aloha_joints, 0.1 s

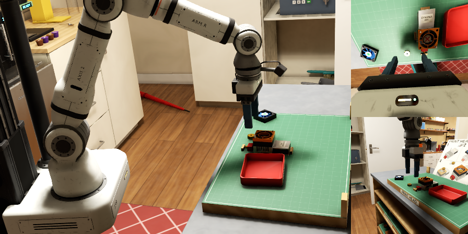R joints -7 20 99 0 60 22, 573 59 100, 0 0 -100, -26 -96 0, 66. Torso joints 394. Camera 549 -1164 685, -14 90 -42, 99 9 -12
[-0.115, 0.356, 1.729, -0.001, 1.055, 0.383, 0.60, 0.394]

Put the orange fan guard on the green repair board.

[-0.047, 0.375, 1.664, -0.001, 1.103, 0.314, 0.61, 0.394]
